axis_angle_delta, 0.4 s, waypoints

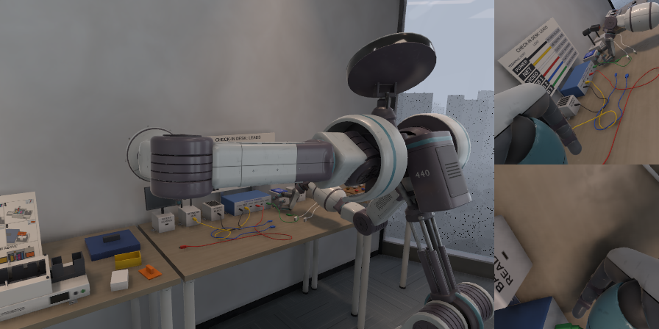R 936 -248 854, 79 59 -16, -20 0 -98, 9, tips 21 38 152, 23 80 154, 9 55 85. L 596 482 1088, 16 -10 -98, -60 78 -18, 10, tips 22 -37 154, 23 -79 155, 9 -55 93. Base. Camera -472 917 1425, 81 -55 -18, -56 -83 0

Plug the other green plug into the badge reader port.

right position: -7.5 -3.9 8.8; rotation: 0.47 -0.28 0.84 0.2; thumb: 0.0 -0.1 0.0; index: 0.0 0.0 0.1; middle: -0.1 -0.1 0.8
left position: 0.0 0.0 0.0; rotation: 0.99 -0.11 0.06 0.1; gripper: 1.0; thumb: 0.0 0.0 0.0; index: -0.1 -0.1 0.0; middle: 0.0 0.0 0.0
base: 0.0 0.0 0.0
